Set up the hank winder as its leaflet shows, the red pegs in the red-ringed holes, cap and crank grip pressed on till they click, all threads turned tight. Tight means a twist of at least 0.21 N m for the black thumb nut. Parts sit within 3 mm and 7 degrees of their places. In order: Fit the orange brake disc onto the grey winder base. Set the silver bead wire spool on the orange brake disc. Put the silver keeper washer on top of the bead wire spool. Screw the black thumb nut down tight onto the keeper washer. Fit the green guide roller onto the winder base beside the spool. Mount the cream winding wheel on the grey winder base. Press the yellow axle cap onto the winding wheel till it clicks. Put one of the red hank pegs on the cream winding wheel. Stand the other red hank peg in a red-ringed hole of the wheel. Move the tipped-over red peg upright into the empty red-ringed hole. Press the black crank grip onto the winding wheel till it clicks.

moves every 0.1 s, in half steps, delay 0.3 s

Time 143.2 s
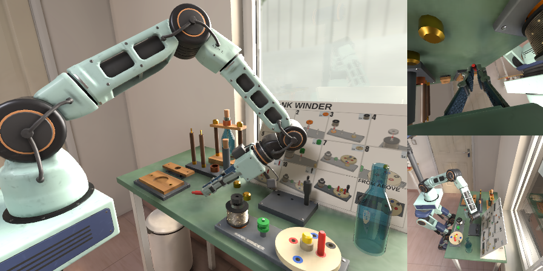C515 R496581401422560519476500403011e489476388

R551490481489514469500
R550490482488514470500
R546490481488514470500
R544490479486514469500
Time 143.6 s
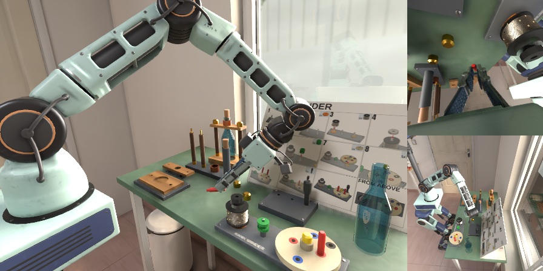C515 R507577396437575521468500405011e485467385

R540490478485516470500
R537490475483516472500
R534490472483514472500
R530490471483514472500
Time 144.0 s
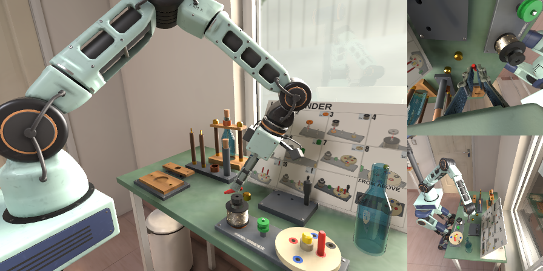C515 R517575392458589520458500409011e478459385

R529490469482514473500e455476516
R526490466479514473500
R523490464479514473500
R519488459479514473500
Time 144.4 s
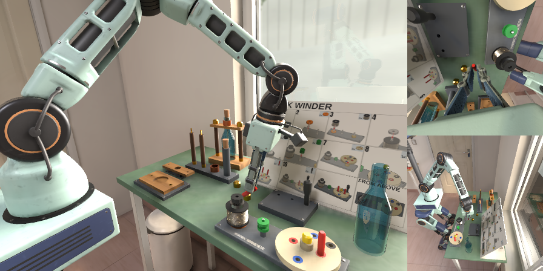C515 R524573386480597512447500415011e469451386

R516488456478514474500
R513488456478516474500
R510490456476516476500
R508490453476514476500
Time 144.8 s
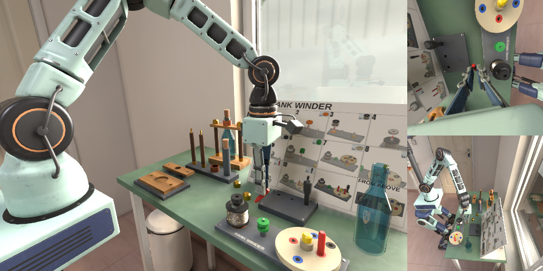C515 R529570378501600498438499421011e460447389

R505490451475514477500
R504488446475516477500
R504488446475516480500
R505488442475514480500
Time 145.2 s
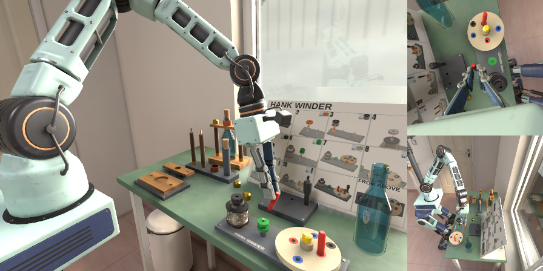C515 R532568368519596481430499429011e451447396

R505488439476512481500
R503494452482508487500
R502502473490506493500
R499508487
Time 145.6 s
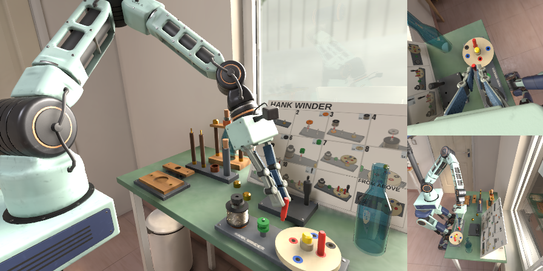C515 R533565356530587461422499438011e444453407

R500508494497500500500
R501508499
R500508503
hold
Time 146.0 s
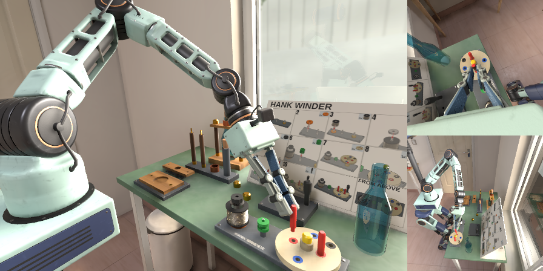C515 R533565349534581452419499441011e444459413

hold
hold
hold
hold
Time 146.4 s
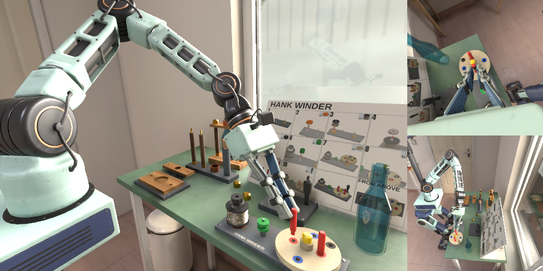C515 R533566349534581452419499441011e444460414

R500502500
R501506499
R501510499
R501510499
R501508499
R501510499
R501510501
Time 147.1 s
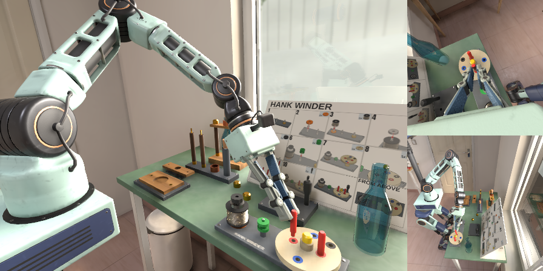C515 R533568349534581452419499441011e445461414

R501510501
R500508500
R499508499
R499508499
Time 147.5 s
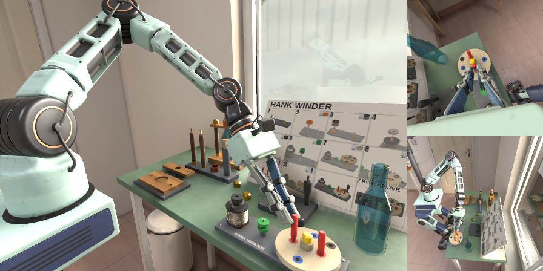C515 R534570349534581452419499441011e447462414

R500508500
R500510500
R500510500
R500506500
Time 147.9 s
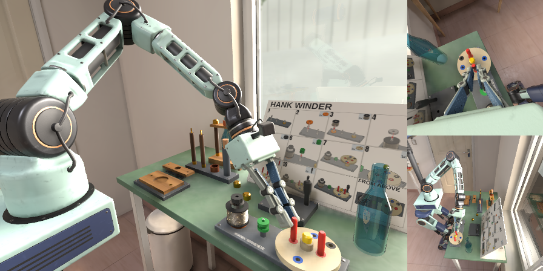C515 R534572349534581452419499441011e448463414

hold
hold
R500500500500500500500
hold
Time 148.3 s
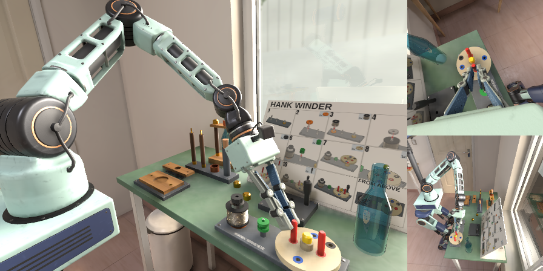C515 R534573349534581452419499441011e448463415

hold
hold
R500500500500500500510
hold
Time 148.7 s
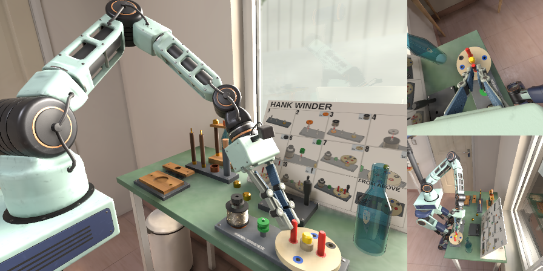C515 R534573349534581452419499441011e448463415

hold
hold
hold
hold
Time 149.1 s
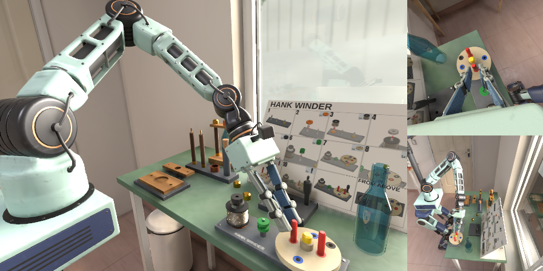C515 R534573349534581452419499441021e448463415

R500484500501500501500
R503470503
R514466517506496503500
R526470533510492507513
R536480546515488513500
R539488551520482517500
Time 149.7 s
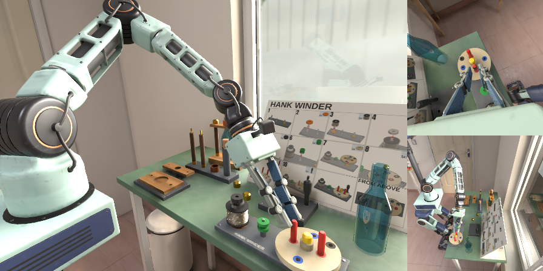C515 R534570349534581452419499441021e447461414

R542490551524478519500
R539488549524478522500
R538490547524478522500
R535490547522478523500
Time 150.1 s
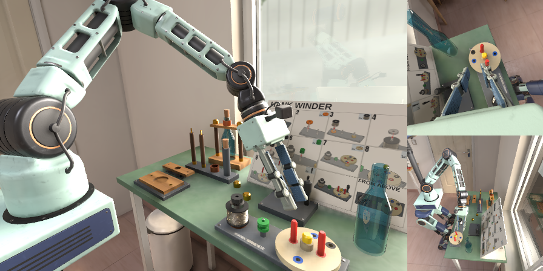C515 R541565358530588464425498434034e451454405

R536490549522478523500
R538492550520480523500
R540492553518480524500
R538494550515482521500
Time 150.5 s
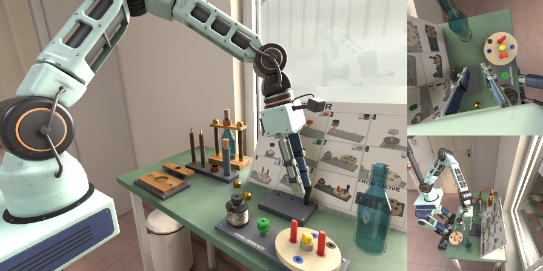C515 R549563369518597484437499422034e462450392

R529502539511488514500
R515510521
R507512510503498500500
R504510501
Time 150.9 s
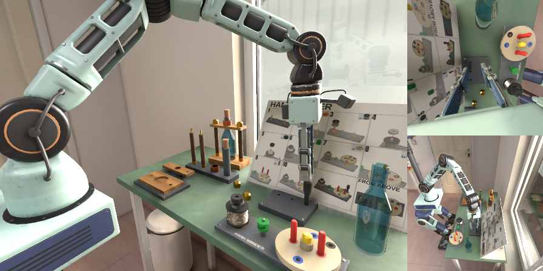C515 R557561380502600498449499414034e475457386

hold
hold
hold
hold
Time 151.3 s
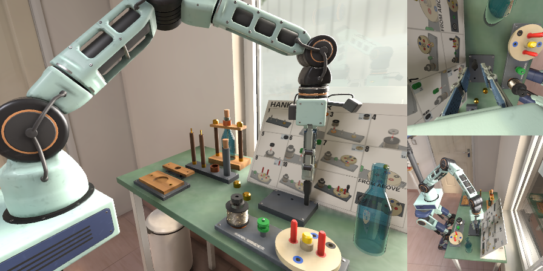C515 R560563382500600500452500412034e479460386

hold
R497516503
R499532504
R499538504
R500532500
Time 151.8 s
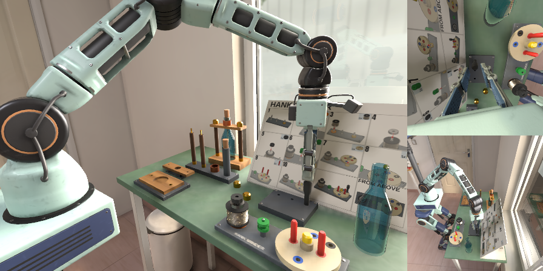C515 R560563382500600500451500413034e479460386

R499522499
R500512500
R500504500
hold
